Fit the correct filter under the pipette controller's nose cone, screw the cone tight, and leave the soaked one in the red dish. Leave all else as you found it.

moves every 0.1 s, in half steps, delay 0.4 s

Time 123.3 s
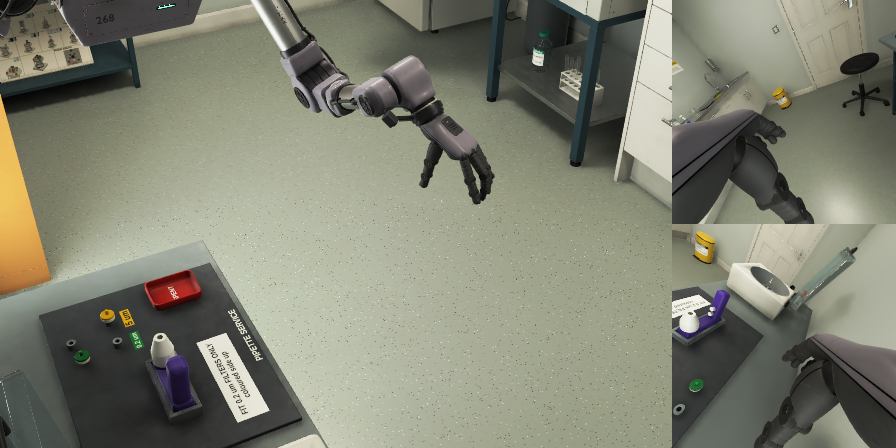C537 R347743538500600500543500410096t515488623i526605624m505606625r484606622l460602603e290716624 L550743603502599487418509556096t515512623i526395624m505394625r484394622l460398603e487731685

hold
R500494500 L500494500
R500480500e499480499 L500480500e500482500
R500464500e500464500 L500464500e500464500
R500456500e500456500 L500456500e500454500
R500460500e501458501 L500460500e500458500
R500470500e503468503 L500470500e499464501
R500484500e503482503 L500484500e499480501
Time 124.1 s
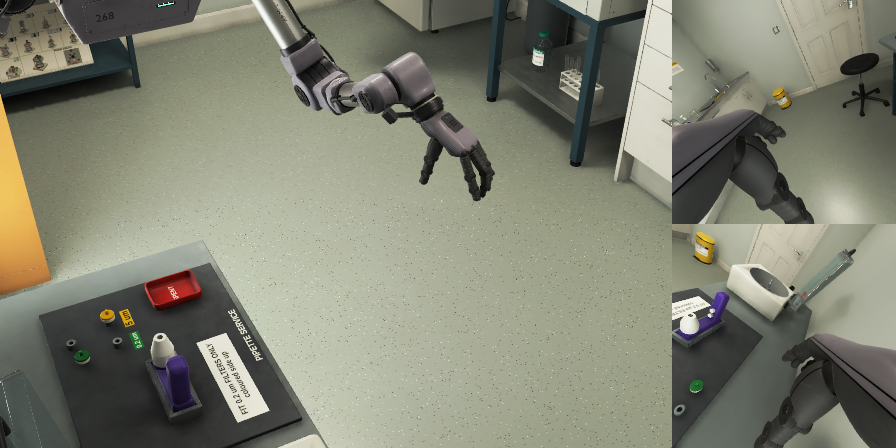C537 R347740538500600500543500410096t515488623i526605624m505606625r484606622l460602603e289715624 L550740603502599487418509556096t515512623i526395624m505394625r484394622l460398603e487729685

hold
hold
R500498500 L500498500
hold
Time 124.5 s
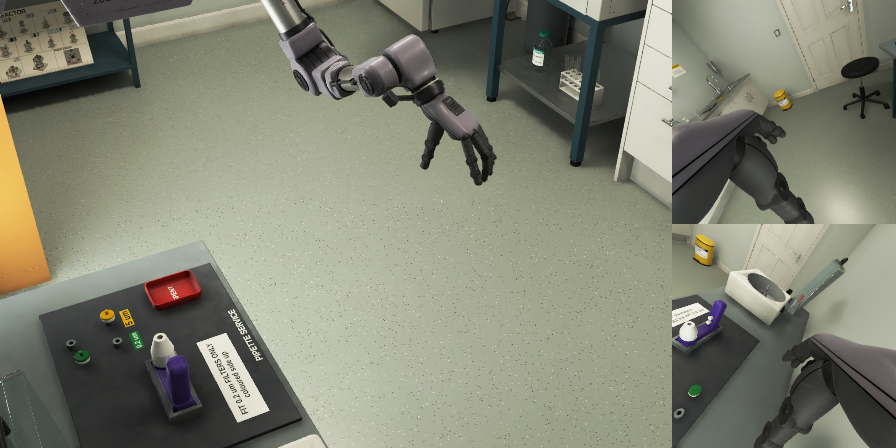C537 R347732538500600500543500410096t515488623i526605624m505606625r484606622l460602603e289706624 L550732603502599487418509556096t515512623i526395624m505394625r484394622l460398603e487720685

hold
B503507506
B507519517
B512533530
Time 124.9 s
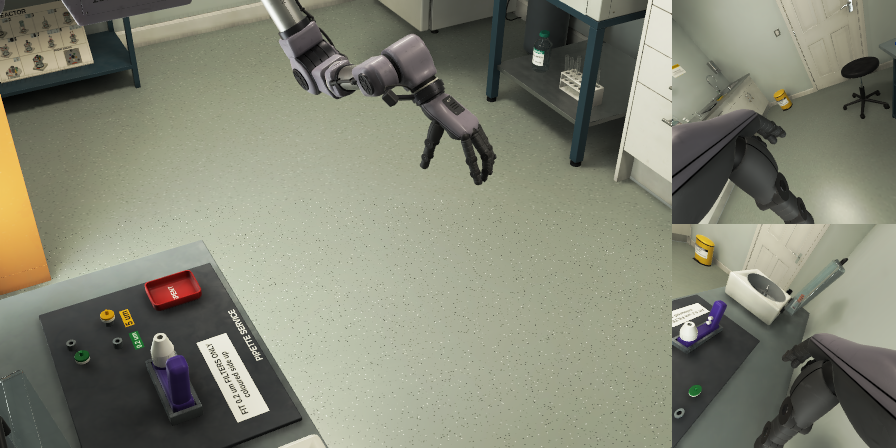C537 R347732538500600500543500410096t515488623i526605624m505606625r484606622l460602603e290705624 L550732603502599487418509556096t515512623i526395624m505394625r484394622l460398603e487720685

B516544540
B518551546
B519555550
B519554549
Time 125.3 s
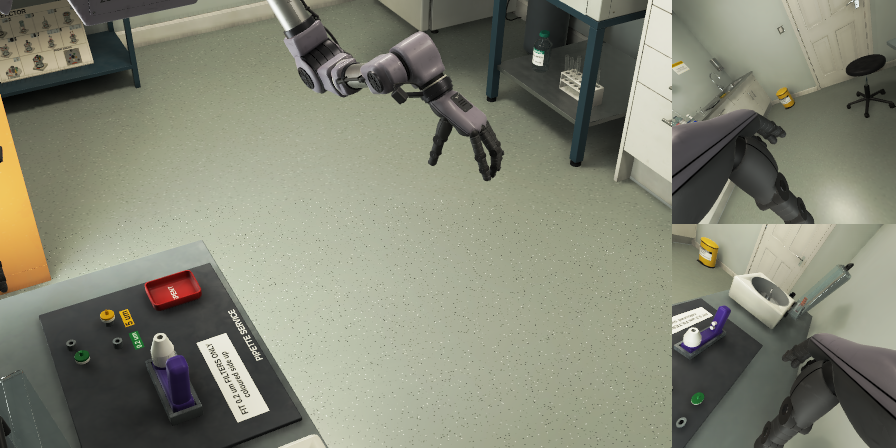C537 R357732537500600500546500411096t515488623i526605624m505606625r484606622l460602603e295705622 L557733609503599487416509553096t515512623i526395624m505394625r484394622l460398603e490720687

B517548544
B514538535
B509525523
B504510510
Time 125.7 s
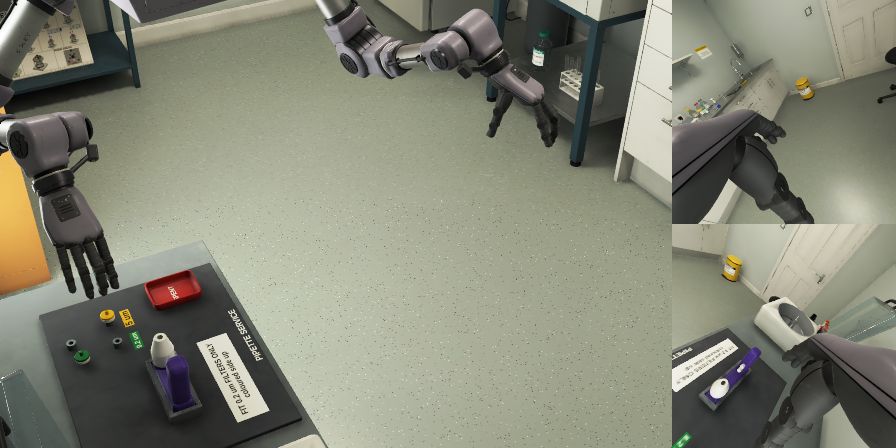C537 R402732537500600500558500419096t515488623i526605624m505606625r484606622l460602603e326705613 L591732636505599487409509541096t515512623i526395624m505394625r484394622l460398603e511720704

hold
hold
hold
hold
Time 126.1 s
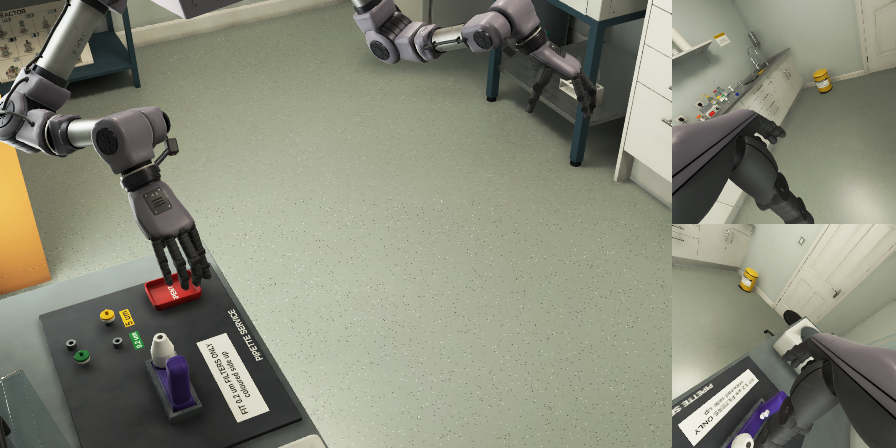C537 R432733541500600500565500424096t515488623i526605624m505606625r484606622l460602603e353706609 L611732657506599488406509533096t515512623i526395624m505394625r484394622l460398603e527720719

hold
hold
hold
Rr501494501l500499500
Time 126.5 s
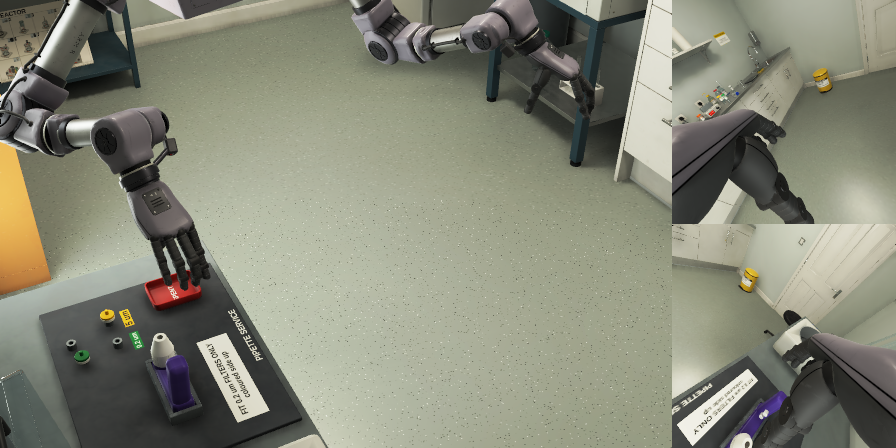C537 R431732541500600500565500424096t515488623i526605624m505606625r484606622l460602603e353705608 L610732656506599488406509533096t515512623i526395624m505394625r484394622l460398603e527720719

Rr503467498l504482506
Rr505439474l510452499
Rr504445453l512439474
Rr502469450l508457454
Rr500492469l503483459
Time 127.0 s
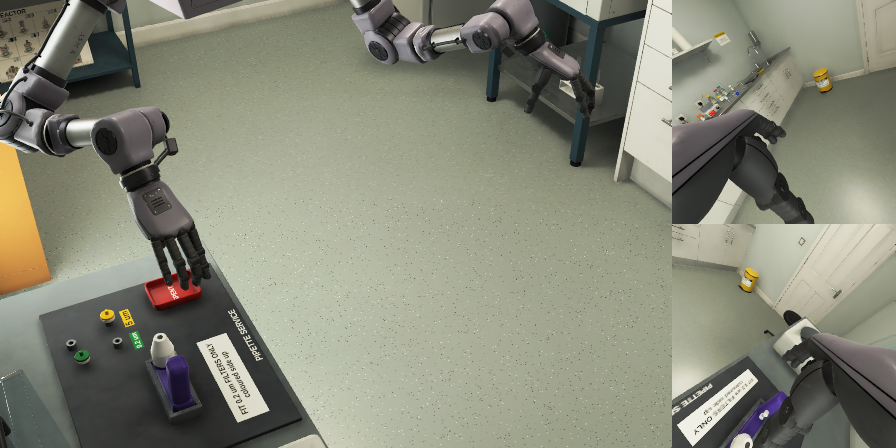C537 R431732541500600500565500424096t515488623i526605624m505606625r484605622l460602603e353705608 L610732656506599488406509533096t515512623i526395624m505394625r484394622l460398603e527720719

Rr500499488l500499479
Rr500500495l500500493
R500502500500504500500t500503501i500497501m500497500
R497506500500514500500t500506501i499494501m500493500r500500499
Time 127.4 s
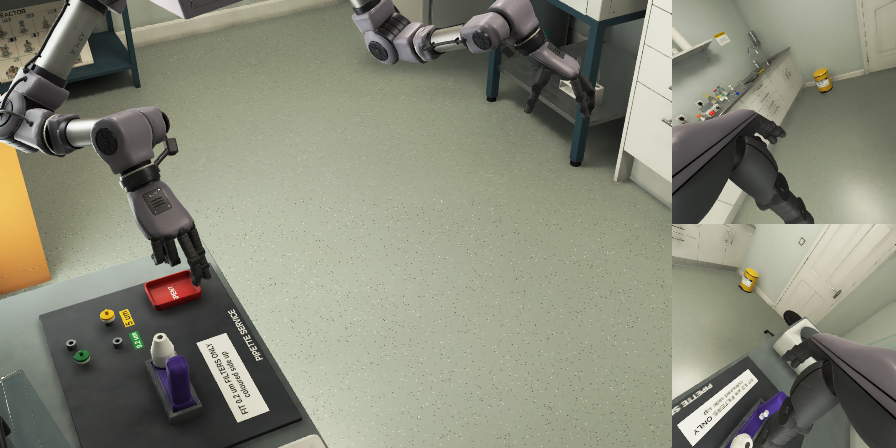C537 R431732541500600500565500424096t515488623i526605624m505606625r489541579l473538581e353705608 L610732656506599488406509533096t515512623i526395624m505394625r484394622l460398603e527720719

R494512500500526500500t500509501i499491501m500490500
R492518500500538500500t500511501i499490500m500489500
R489524500500548500500t500511500i499490500m500489500
R487528501500556500500t500511500i499490500m500489500
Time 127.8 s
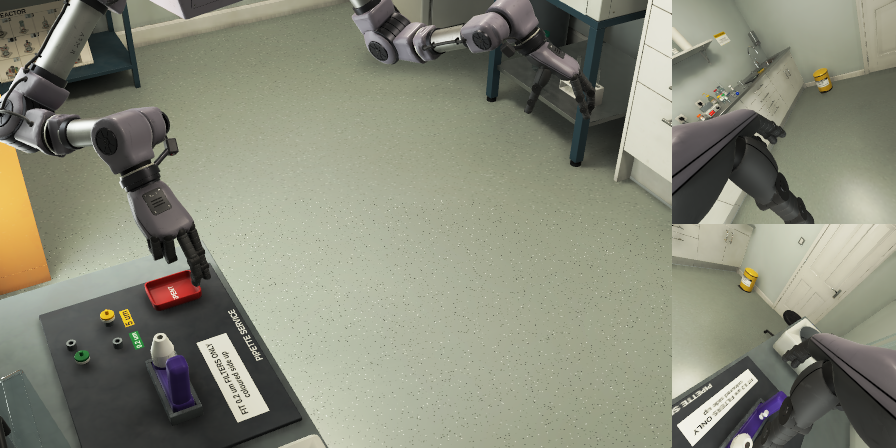C537 R431733541500600500564500424096t515488623i526605625m505606625r489540566l473537560e353706609 L610732656506599488406509533096t515512623i526395624m505394625r484394622l460398603e527720719

R486530500499562501500t500504500i500500499m500498500
R486530500499564501500t500511500i500494500m500494500r500500499l500500499
R486530500501564501500t500501500i500499500m500499500r500501500l500501500
R486532500501566501500t500503500i500495500m500495500r500501500
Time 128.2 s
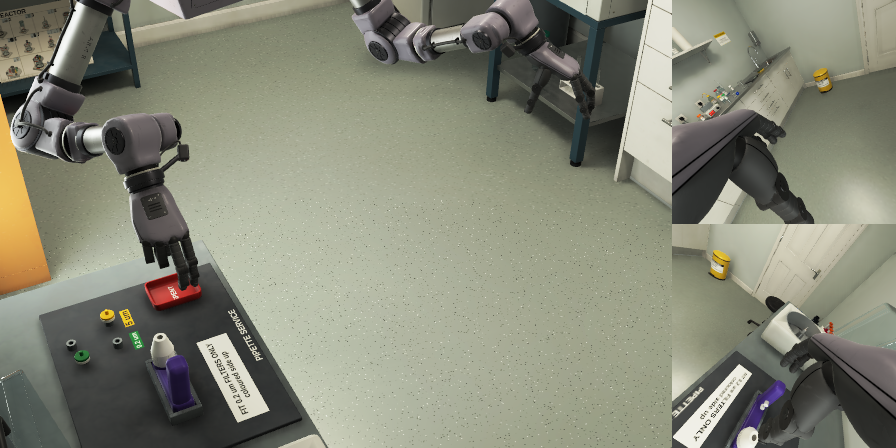C537 R429736540500600500542500409077t515501625i525592626m505593625r489540566l473537560e361714615 L610732656506599488406509533096t515512623i526395624m505394625r484394622l460398603e527720719

R486530500499564501500t500510499i500494500m500494499r500500499l500500499
R486530500499566501500t501526496i499487499m500487498r500500497l500500497
R484530498500564503500t500500499i500499500m500499500r500499500l500499500
R486530497500564503500t500491501m500504501
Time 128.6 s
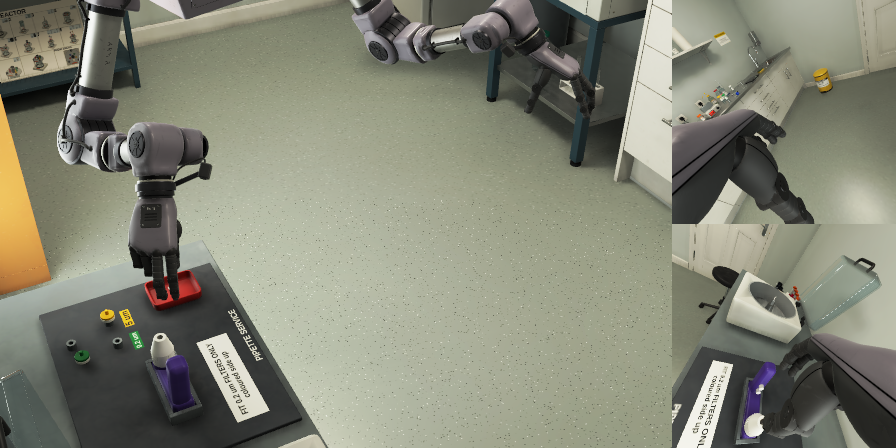C537 R426743541501600501496501400060t515510625i524586626m505586625r489540566l473537559e378725624 L610732656506599488406509533096t515512623i526395624m505394625r484394622l460398603e527720719

R486530500500566500500l500500502
R484530501500564500500
R484530498501562501500i500501500
R487528498501562501500
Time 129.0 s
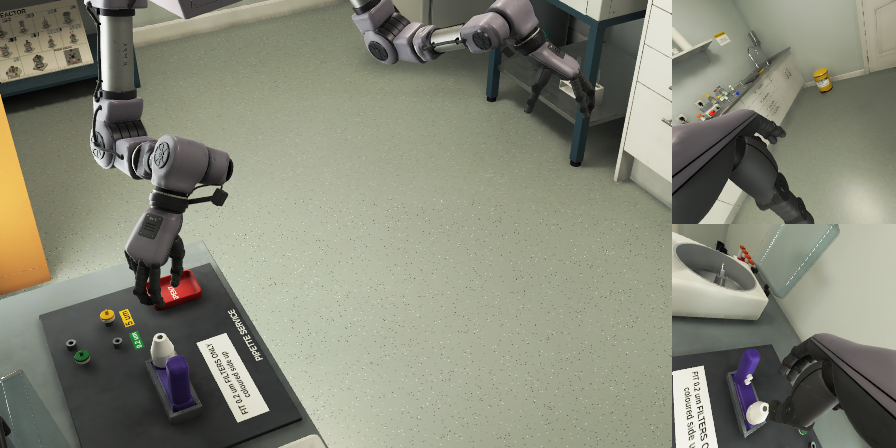C537 R423749540500600500450500413036t516526623i523577625m505577624r489540564l473538558e392728626 L610732656506599488406509533096t515512623i526395624m505394625r484394622l460398603e527720719

R487526498499558501500
R489526500497550500500
R490530501497538500500
R492538500500528500500
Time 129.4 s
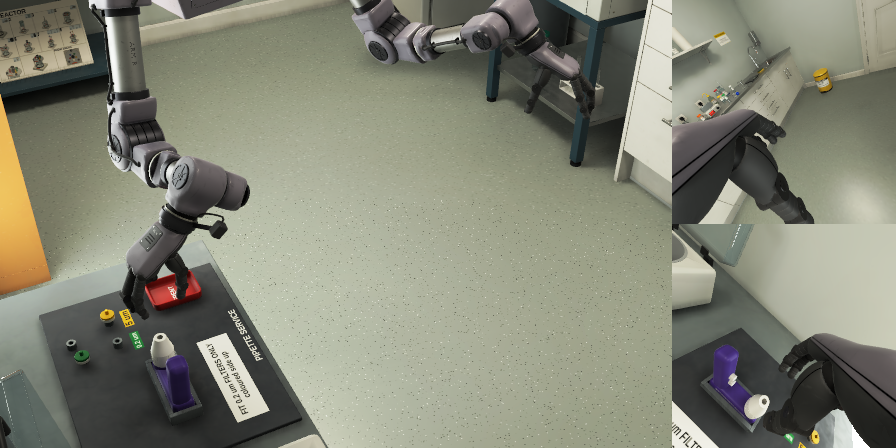C537 R419756540500600500416501447057t515511625i524583625m505583625r489540566l473538559e400727622 L610732656506599488406509533096t515512623i526395624m505394625r484394622l460398603e527720719

R494540500503520500500
R499530499
R500520500
hold
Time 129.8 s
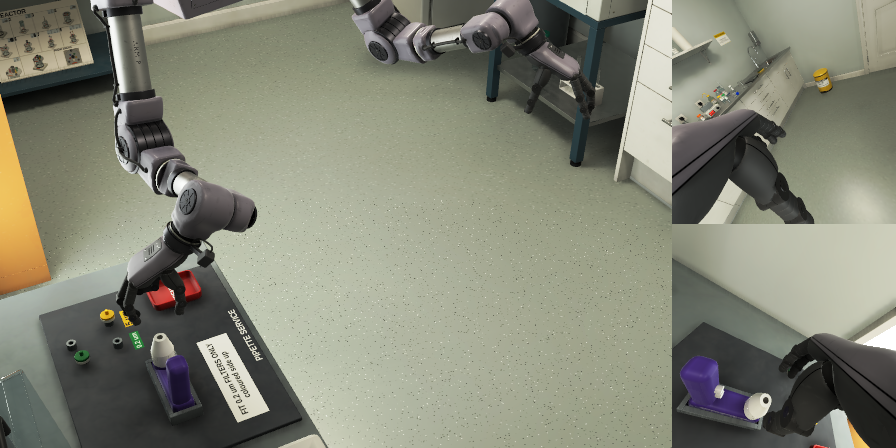C537 R417762540500600499402500481057t515511625i524583625m505583625r489540566l473538560e405725618 L610732656506599488406509533096t515512623i526395624m505394625r484394622l460398603e527720719

hold
hold
R501514501500506500500t500501500i500499500m500498500
R503532503500514500500t500500499m500499500
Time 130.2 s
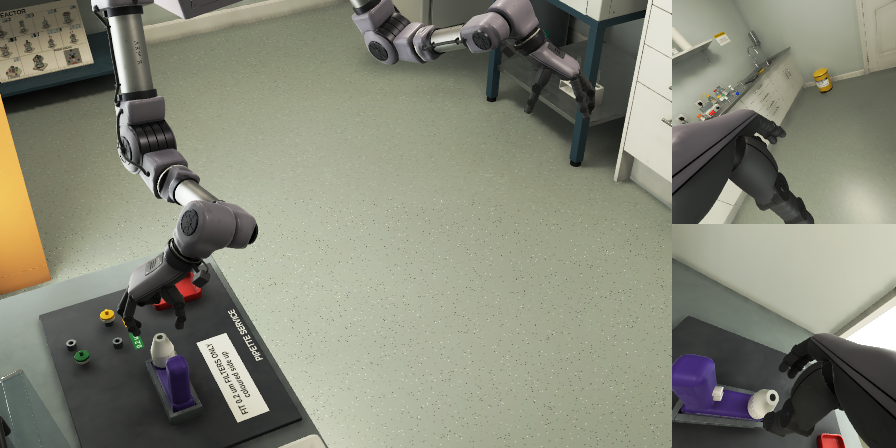C537 R416769540500600500400500490057t515511625i524583625m505583625r489540566l473538560e406724616 L610732656506599488406509533096t515512623i526395624m505394625r484394622l460398603e527720719

R503544503500516500500t500510499i500495500m500495499r500500499l500500499
R501550501500516500500t500501500i500499500m500499500r500500501l500499500
R500550503500514500500t500502500i500499500m500498500l500500501
R500544503500512500500i500499500r500500501l500500501
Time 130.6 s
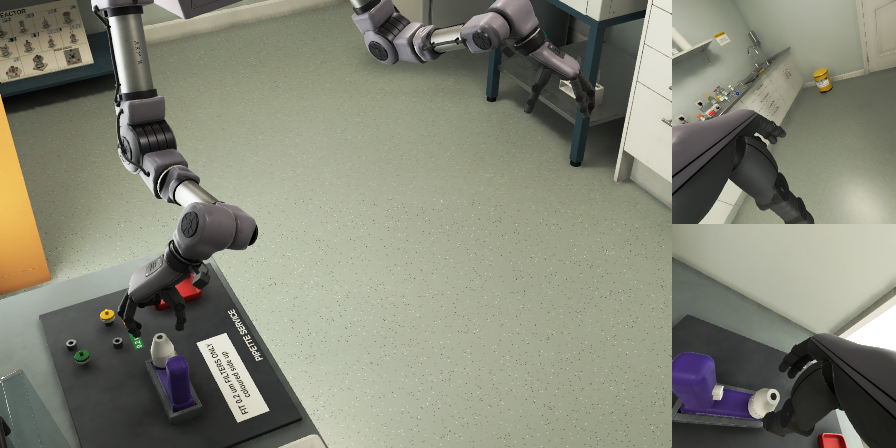C537 R416770540500600500400500492057t515511625i524583625m505583625r489540566l473538560e406724616 L610732656506599488406509533096t515512623i526395624m505394625r484394622l460398603e527720719

R500530500
R500520500500504500500
R500510500
hold
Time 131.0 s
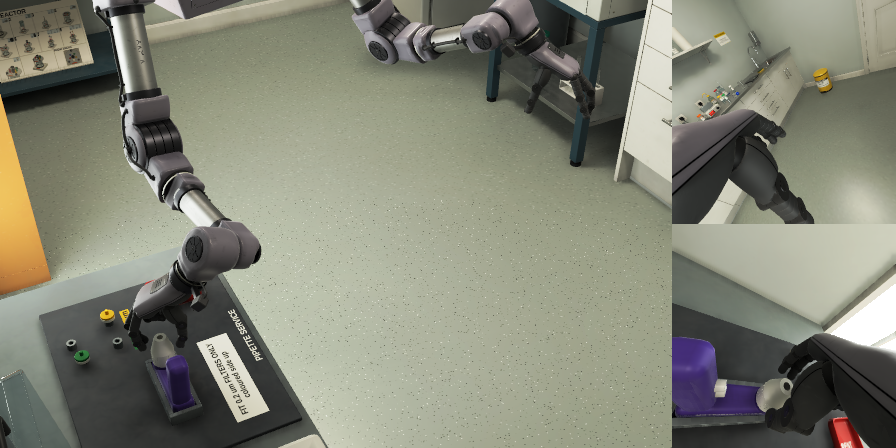C537 R417781541500600500400500503051t515514624i524581625m505580625r489540566l473537559e410723614 L610732656506599488406509533096t515512623i526395624m505394625r484394622l460398603e527720719

hold
hold
hold
R499500499
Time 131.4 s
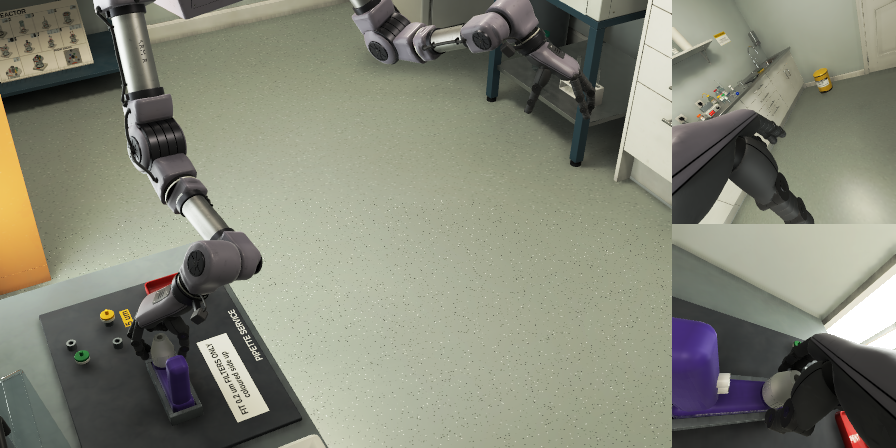C537 R417786541500600500400500507050t515515624i523579625m505580625r489540566l473537560e411722613 L610732656506599488406509533096t515512623i526395624m505394625r484394622l460398603e527720719

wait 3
Rt500503500i500497500m500497500
Rt500505500i500495500m500495500
Rm500495500
Rt500504500i500495500m500495500
Rt500504500i500495500m500495500
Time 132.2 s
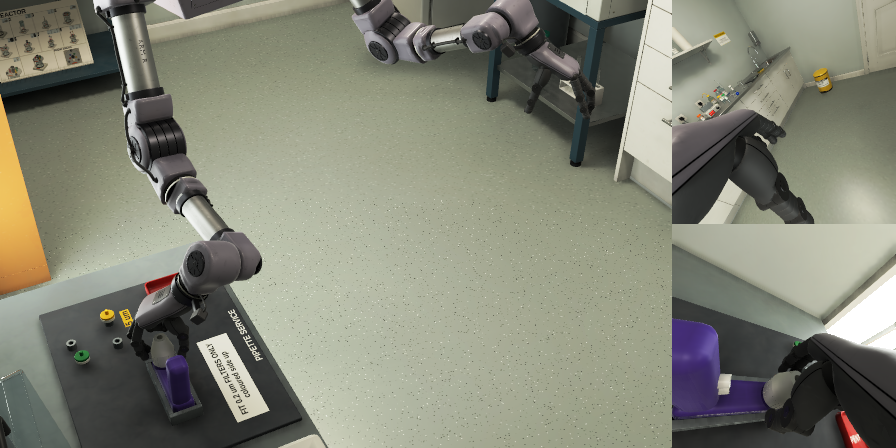C537 R417786541500600500400500507049t515515624i523579625m505580625r489540566l473537560e411722613 L610732656506599488406509533096t515512623i526395624m505394625r484394622l460398603e527720719

Ri500495500m500495500
Rt500504500i500501500m500501500
Rt500508499i500496499m500496499r500500499l500500499
Rt502525493i499487497m500488496r500500497l500500498
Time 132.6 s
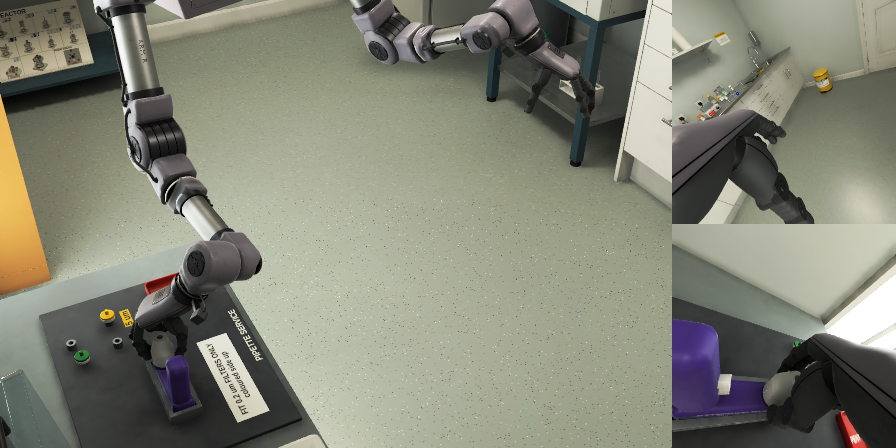C537 R416785541500600500400500507039t515520624i523574625m505574625r489540566l473537560e411722613 L610732656506599488406509533096t515512623i526395624m505394625r484394622l460398603e527720719

Rt504538485i498478494m500480492l500500497
R500500500500494500500t505541482i498477493m500479491r500500497
R500498500500482500500t505542482i498475492m500477491r500500497l500500497
R500500500500456500500r500500497
R500502500500424500500r500500497l500500498
R500500500499402499500t502541481m500479491r500500497l500500498
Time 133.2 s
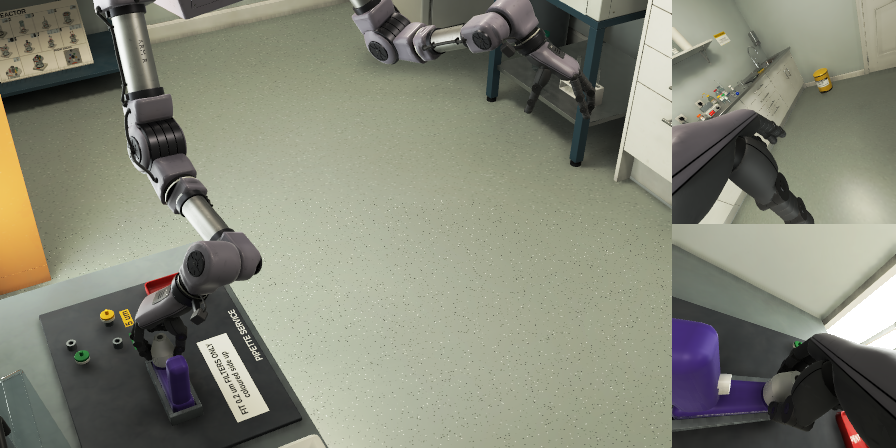C537 R417786541500600500400500507032t515524624i523571625m505571625r489540564l473537558e411722613 L610732656506599488406509533096t515512623i526395624m505394625r484394622l460398603e527720719

R501500499499396499500
R501500499500394500500t501541481r500501498l500501498
R500500500500396500500
R500500500499396499500
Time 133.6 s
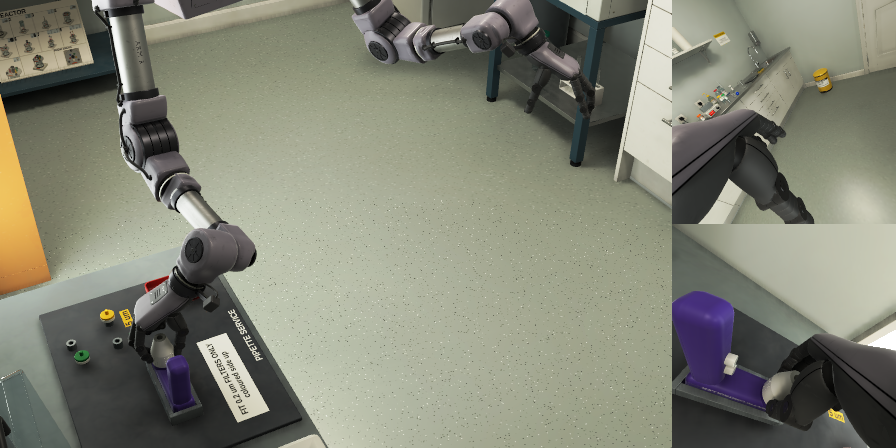C537 R416785541500600500405500467032t518524624i523571625m505570625r489540560l473537555e406726620 L610732656506599488406509533096t515512623i526395624m505394625r484394622l460398603e527720719

R500500500499396499500t506542481i498477493r500501498l500501498
R500500500500396500500
R500500500501396499500
R499500499500396497500r500502499l500501499
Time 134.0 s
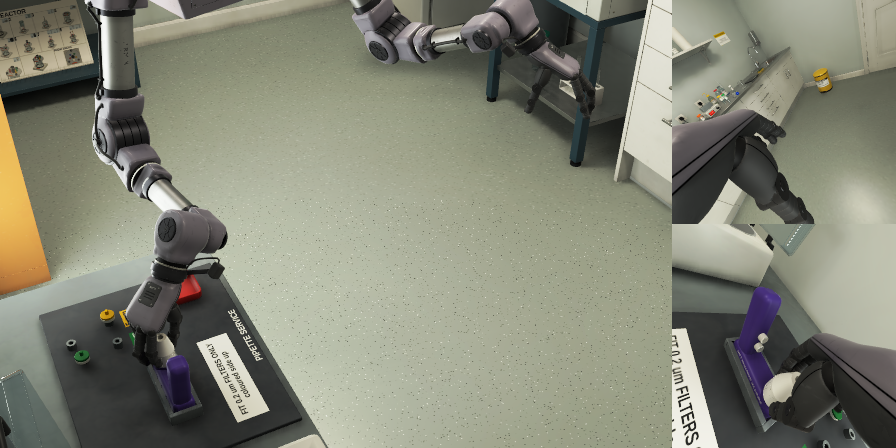C537 R417785541499600501456500410032t514523624i523570625m505570625r488541558l473538553e390730633 L610732656506599488406509533096t515512623i526395624m505394625r484394622l460398603e527720719

R499500499500396497500
R499500499501400499500
R499500499501402499500
R499500499501402499500
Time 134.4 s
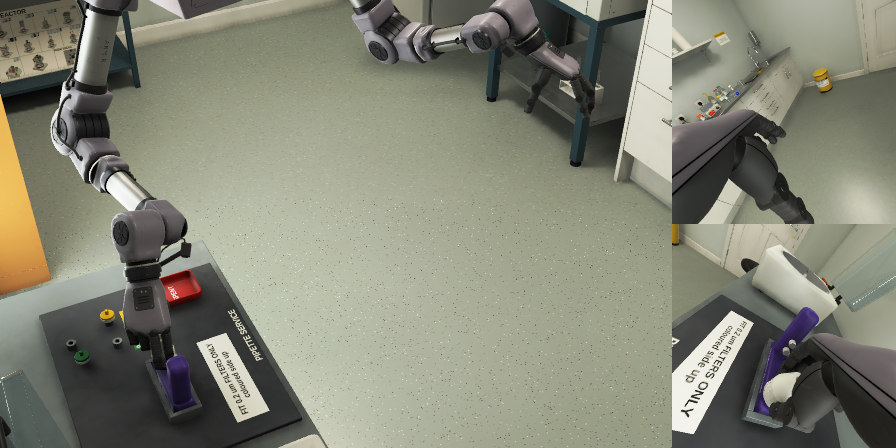C537 R417785541499600500531501405032t513523624i523570625m505570625r488542556l472539551e370725634 L610732656506599488406509533096t515512623i526395624m505394625r484394622l460398603e527720719

R500500497503400500500
R500500497503396500500
R501498499503398497500
R501498499501398499500
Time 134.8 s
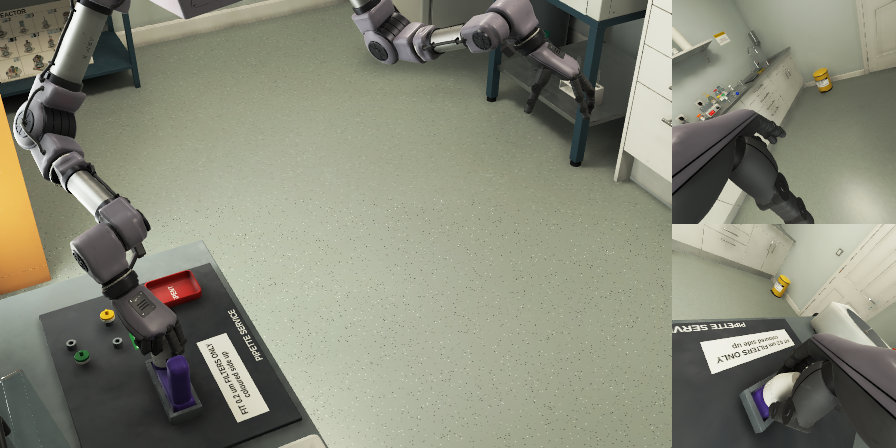C537 R416785541499600499588500452032t514523624i523570625m505570625r488543555l472540551e358716622 L610732656506599488406509533096t515512623i526395624m505394625r484394622l460398603e527720719

R501500499503396500500
R503500497503394503500
R503500497501394501500
R503498500501404501500
